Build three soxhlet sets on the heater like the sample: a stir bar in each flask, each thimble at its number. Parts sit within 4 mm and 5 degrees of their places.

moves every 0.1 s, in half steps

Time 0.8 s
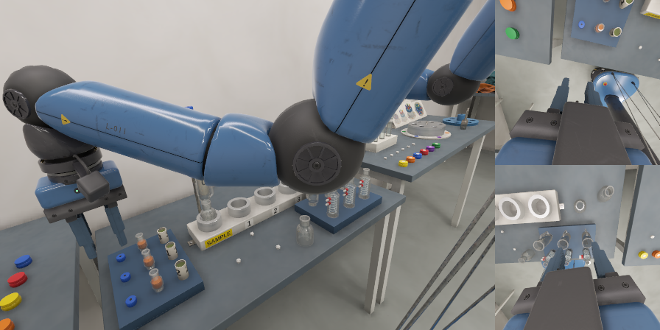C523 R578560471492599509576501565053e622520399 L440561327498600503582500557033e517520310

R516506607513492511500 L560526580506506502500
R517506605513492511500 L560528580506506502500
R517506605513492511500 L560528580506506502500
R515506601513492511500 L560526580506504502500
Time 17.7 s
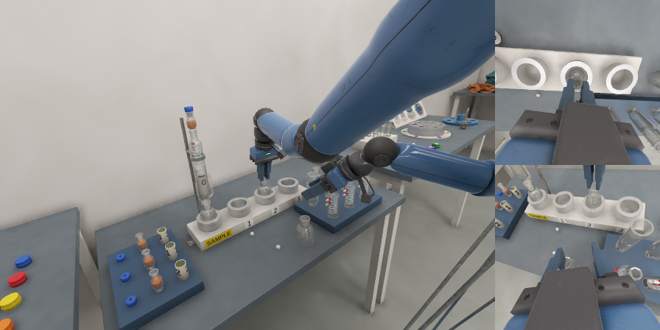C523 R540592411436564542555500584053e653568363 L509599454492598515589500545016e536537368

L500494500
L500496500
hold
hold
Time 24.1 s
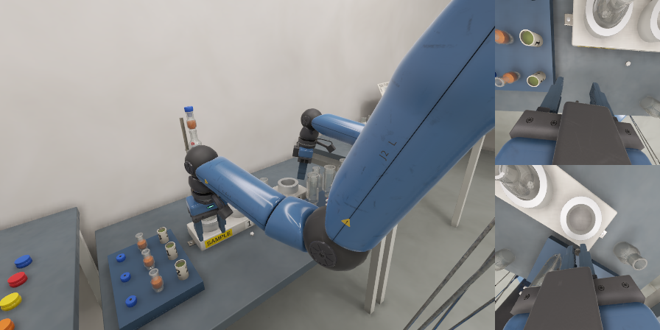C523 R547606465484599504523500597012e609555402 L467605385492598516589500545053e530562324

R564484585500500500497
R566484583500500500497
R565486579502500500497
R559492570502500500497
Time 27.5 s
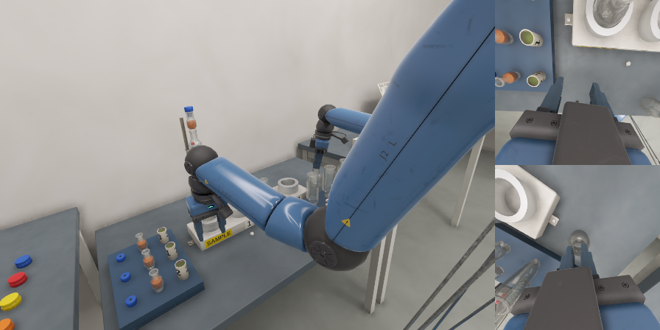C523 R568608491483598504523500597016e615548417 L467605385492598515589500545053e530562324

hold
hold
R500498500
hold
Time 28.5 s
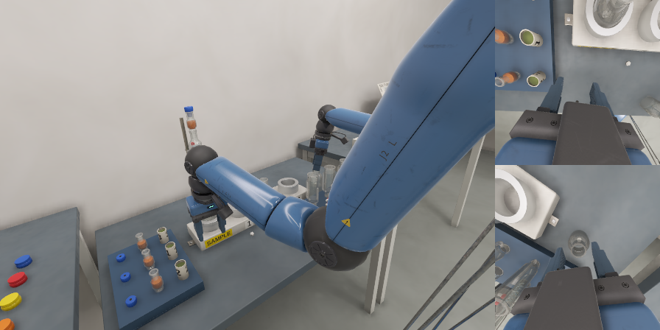C523 R568610491483598504523500597053e615548417 L467605385492598516589500545053e530562324

R500522498
R500518500
R500512500
R500508500
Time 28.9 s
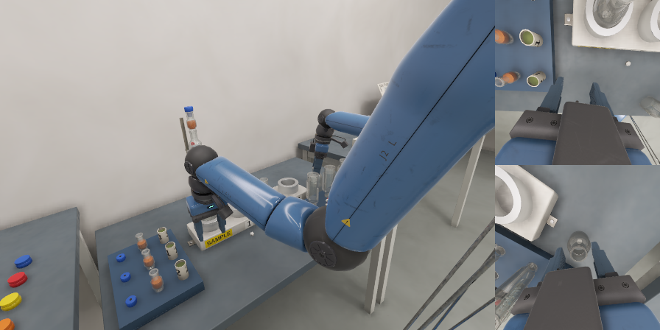C523 R568613490483598504523500597053e615548417 L467605385492598515589500545053e530562324

hold
hold
R500498500500500500472
hold
hold
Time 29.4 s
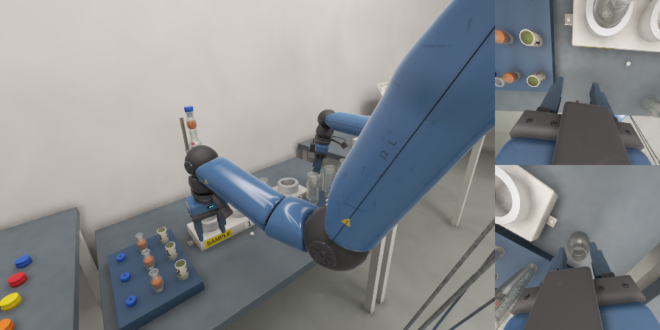C523 R568614491483598504523500597046e615548418 L467605385492598516589500545053e530562324

hold
hold
hold
R500498500 L502500502500500500480
R498488500500500500490 L513504513
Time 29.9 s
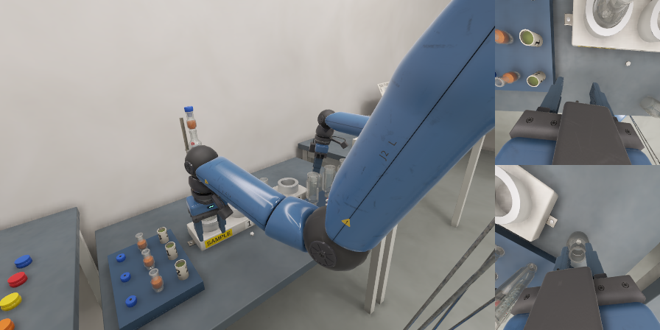C523 R568614491483598504523500597031e615548418 L467605386492598515589500545053e530562324

R496474498 L526510528
R485460491 L543524545
R471452482 L556534562
R456444475500500502500 L565540571
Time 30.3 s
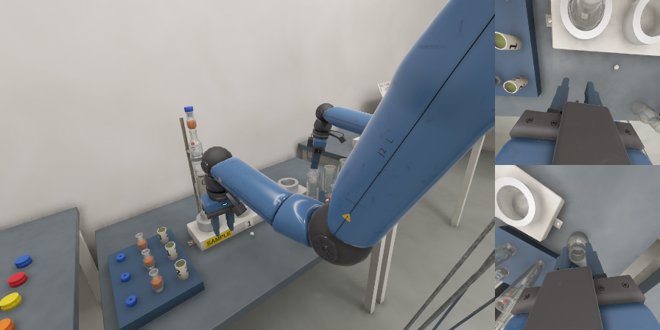C523 R565607489483598504523500597031e613548416 L474609393492599515589500545033e533562327

R444440468 L567542573
R436442463500500502500 L563540569
R431448461 L556536560500498500500
R429462457 L541532545
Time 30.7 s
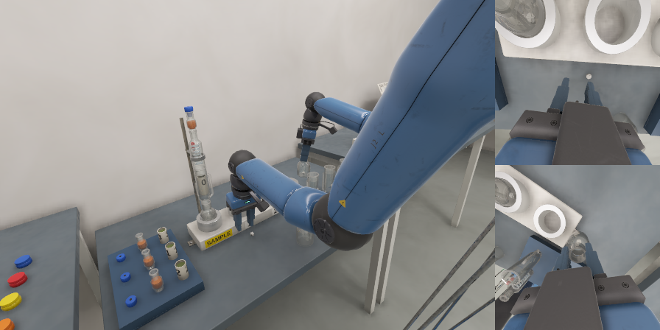C523 R552594482482598505523500597031e607547414 L489618409492599515589500545033e536561333

R431476455 L528526530502500500500
R439490460500500498500 L515520513
R448498466 L504512504
R463506477 L500506500
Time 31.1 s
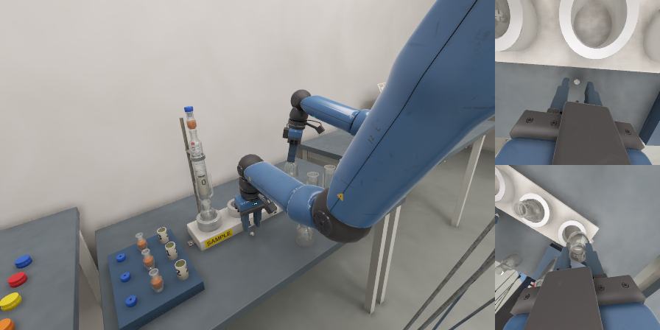C523 R536590472483598505523499597031e600545411 L494624415492598515589500546033e537560336

R477510484498500500500
R489512491
R496510498
hold
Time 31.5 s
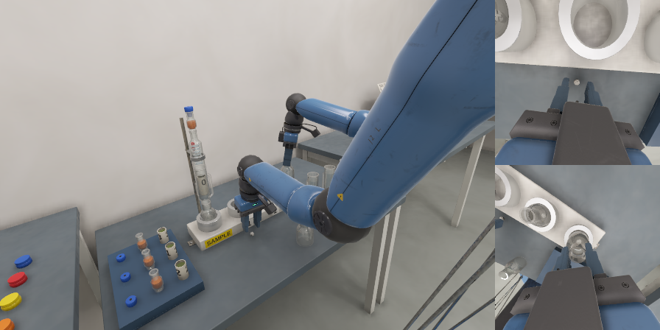C523 R533593470483599504523500597031e598545411 L494624415492598515589500546033e537560336

hold
hold
hold
R500508498 L500512500
R500518498 L500524500
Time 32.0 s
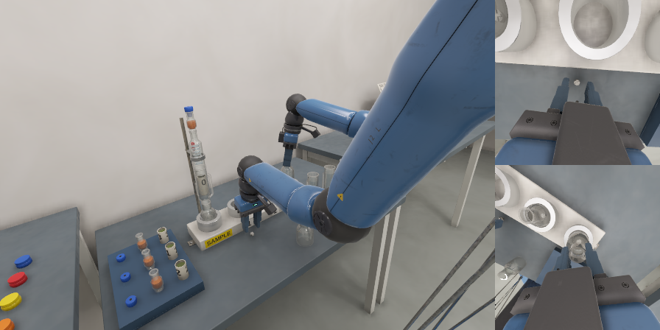C523 R533594470483598504523500597031e598545411 L494625415492598515589500546033e537560336

R500528500 L500526500
R500534500 L500524500
R502534500 L500518500
R502528500 L500510500
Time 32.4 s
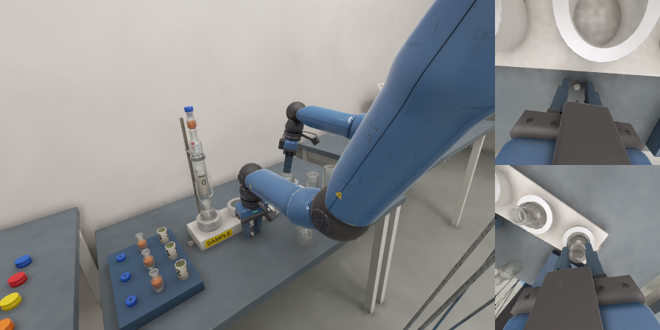C523 R533601470483598504523500597031e599545410 L494631415492598515589500546033e536560336

R500518500
R500510498
R500504498
L502500498
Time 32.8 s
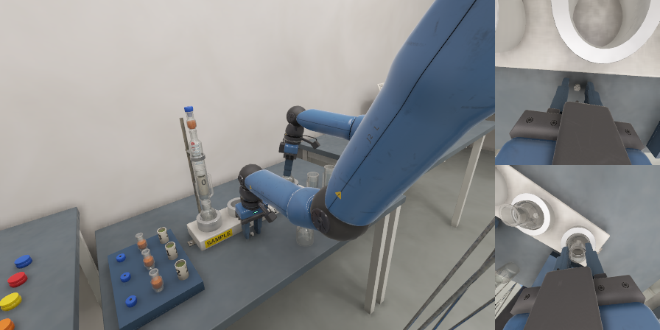C523 R533604470483598504523500597031e599545410 L494631415492598515589500546033e536560336

hold
L500500500
R500502500500500498522 L500500500500502500476
hold
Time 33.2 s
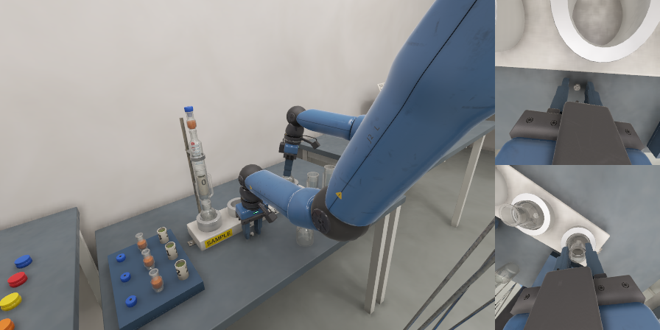C523 R533604470483598504523500597031e599545410 L494631415492598516589500545033e536560336

hold
hold
R502502500
hold
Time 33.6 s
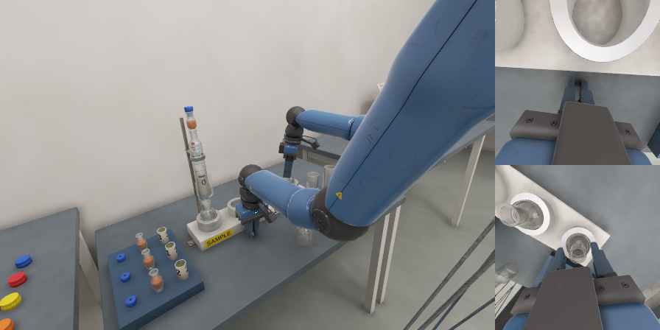C523 R533604470484599504523500597053e599545410 L494631415492598516589500545012e536560336

hold
hold
R500496500 L500496500500500500497
R500482500 L504482498500500500497
R502468500 L512464497500500500497
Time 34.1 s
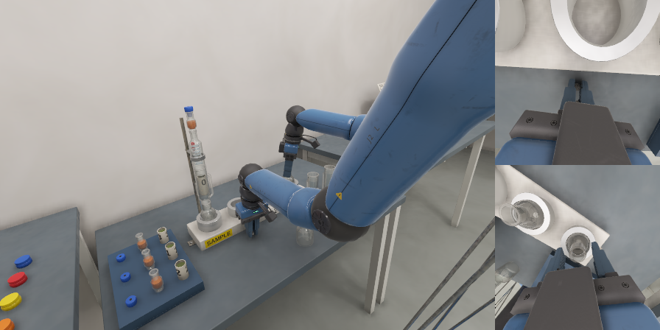C523 R533602470484599504523500597053e599545410 L494630414492598515589500545012e537560336

R508460499500498502500 L539452489500500500497
R522460498502498504508 L566446481500500500497
R548466497501496508500 L578442475500500500497
R572472497503494514500 L584442474500500500497
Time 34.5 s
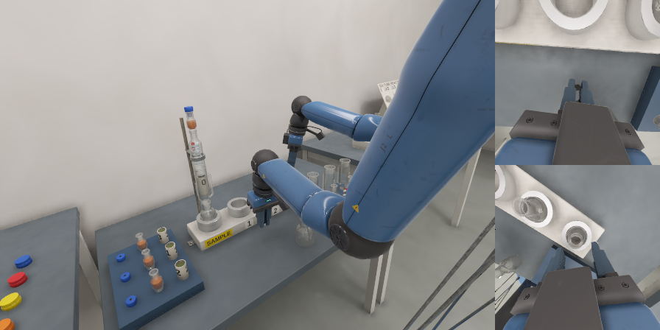C523 R537595470481598505522499598053e603549408 L504620412492598516589500545012e543564329

R588478496503492516500 L588444472500500500497
R595482495503490516500 L588446472498500498497
R594482497503490516500 L584452474498500498497
R594484497501492516500 L576462477500500500497
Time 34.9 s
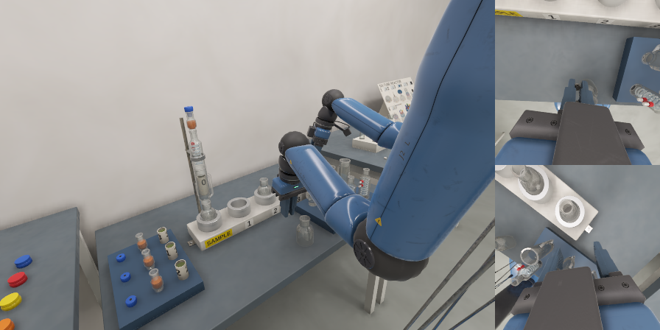C523 R559589469467594505515499599061e619559401 L525606405492598516589500545012e550566321

R595486495501492516500 L559478482500500500497
R593488494501492516500 L543494487498500498497
R584490496501492514500 L525504492498500498497
R575492495501492512500 L510508497500500500497
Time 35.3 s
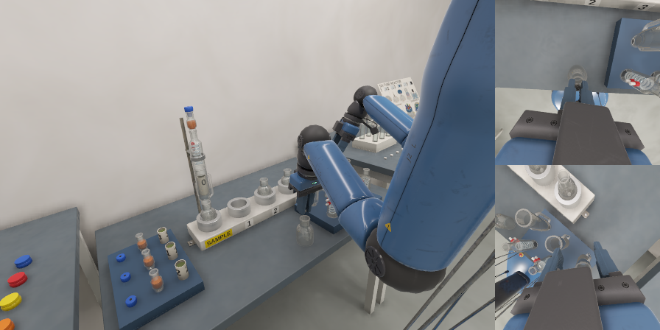C523 R579586468455589504508500600061e631563395 L535603402492599515589500545012e552567317

R554500498501494510500 L502506500500500500497
R534508498500498506500 L500502500500500500497
R518512499500500502500 L498500500500500500497
R508510499 L498500500500500500497
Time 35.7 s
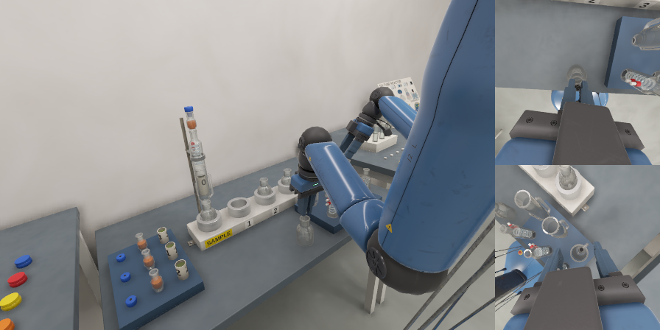C523 R588588467450587503506500600061e635564393 L535604402492598515589500545012e552567317

R502506500500500500500 L500500500500500500497
L500500500500500500497
L500500500500500500497
L500498500500500500497
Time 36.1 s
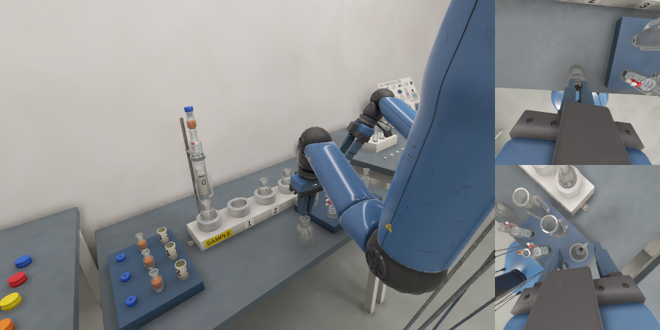C523 R588588467450587503506500600061e635565392 L535604402492598515589500545012e552567317

L500498498500500500497
L500500498500500500497
L500500500500500500497
L500500500500500500497
L500504500500500500497
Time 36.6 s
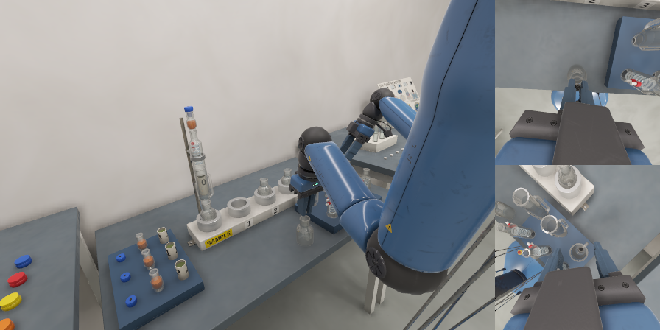C523 R588588467450587503506500600061e635564392 L535604402492598515589500545012e552567317

L502514498500500500497
L502520498500500500497
L500520500500500500504
L500514500
